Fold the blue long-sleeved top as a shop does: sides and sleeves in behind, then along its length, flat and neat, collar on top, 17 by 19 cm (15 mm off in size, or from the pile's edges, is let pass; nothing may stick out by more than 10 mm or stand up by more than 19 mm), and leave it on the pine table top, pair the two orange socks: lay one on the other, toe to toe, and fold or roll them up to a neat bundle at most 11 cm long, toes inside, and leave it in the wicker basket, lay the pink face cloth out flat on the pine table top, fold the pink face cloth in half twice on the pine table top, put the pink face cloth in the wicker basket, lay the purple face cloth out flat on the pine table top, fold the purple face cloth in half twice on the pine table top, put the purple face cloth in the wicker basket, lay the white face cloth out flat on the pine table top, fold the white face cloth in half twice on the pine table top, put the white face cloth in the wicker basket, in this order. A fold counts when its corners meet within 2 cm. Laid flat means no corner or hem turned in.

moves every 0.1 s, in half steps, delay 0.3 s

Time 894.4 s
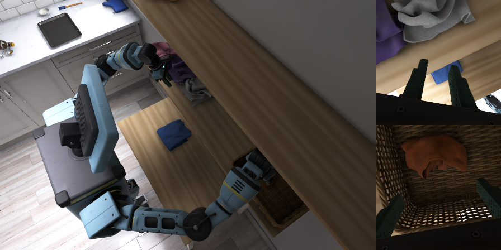C559 R564742339520597513556500417105e500724288 L470744460542590495489500401031e384736485

R510512517498468501492
R507514517500468500500
R507514517500470500493
R507514517499470498500
R505516516499468498494
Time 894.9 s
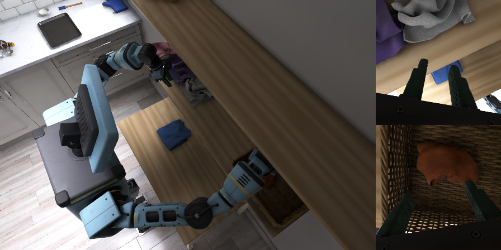C559 R567745345514597518579500438073e501723297 L470744460542590495489500401031e384736485

R503520515500468500500
R502522516500470500494
R502524516500470500500
R501524514500470500500
R500516507500482500500
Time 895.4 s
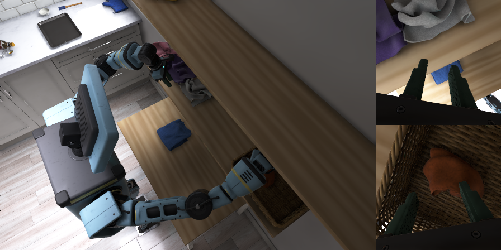C559 R569750349508597521594500465060e501724305 L470744461542590495489500401031e384736485

hold
hold
R500500500
R501502502500500500497
R499512506502502499500
